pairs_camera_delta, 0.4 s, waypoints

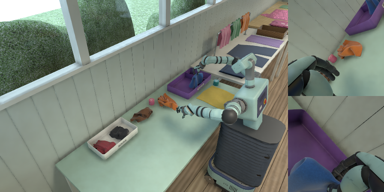R 527 -217 2142, 10 83 55, -75 -30 58, 7, tips 9 30 104, 18 48 104, 4 50 105. L 289 144 1660, -4 68 73, 42 68 -60, 48, tips 12 -9 105, 18 -70 105, 3 -70 105. Base. Camera 1267, -5 -80 -59

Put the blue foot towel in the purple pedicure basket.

R: position x=-80 y=+11 z=+96 rotation rx=+4.3 ry=-3.1 rz=+3.6 grip=-7 thumb thumb_x=+6 thumb_y=+18 thumb_z=-7 index index_x=-1 index_y=-8 index_z=-3 middle middle_x=-1 middle_y=-7 middle_z=-2 | L: position x=+0 y=+0 z=+0 thumb thumb_x=+0 thumb_y=+0 thumb_z=+0 index index_x=+0 index_y=+0 index_z=+0 middle middle_x=+0 middle_y=+0 middle_z=+0 | base forward=+0 left=+0 turn_left=+0.0
